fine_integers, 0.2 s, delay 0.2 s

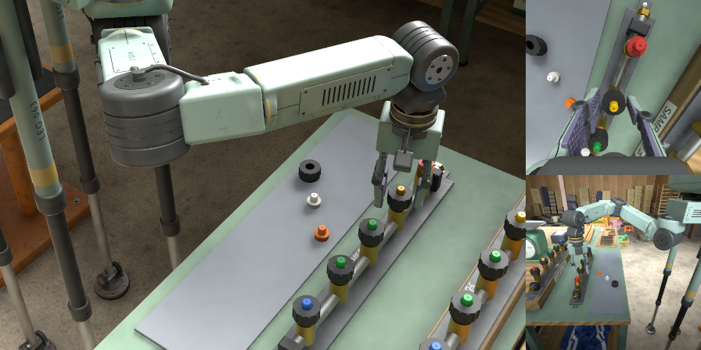R 671 70 92, 0 0 -100, 94 34 0, 44. Camera 985 -719 916, -42 59 -69, 81 58 0
67108,7010,9179,18087,25655,1,4360

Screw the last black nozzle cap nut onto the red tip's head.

67133,7051,10057,18043,25679,10,4407
